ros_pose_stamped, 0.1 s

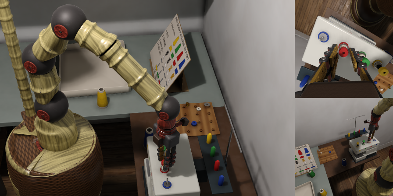R 342 -340 273, 0 1 -100, -17 99 1, 32. Base. Camera -168 -1185 1521, 33 65 -69, 89 -46 0
pose: {position: {x: 0.3416, y: -0.3396, z: 0.2735}, orientation: {x: -0.084, y: 0.996, z: 0.007, w: 0.000}}
gripper: {position: 0.0323}
base: {forward: 0.0000, left: 0.0000, turn_left: 0.000}

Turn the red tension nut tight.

pose: {position: {x: 0.3413, y: -0.3406, z: 0.2734}, orientation: {x: -0.327, y: 0.945, z: 0.005, w: 0.001}}
base: {forward: 0.0001, left: 0.0000, turn_left: 0.000}
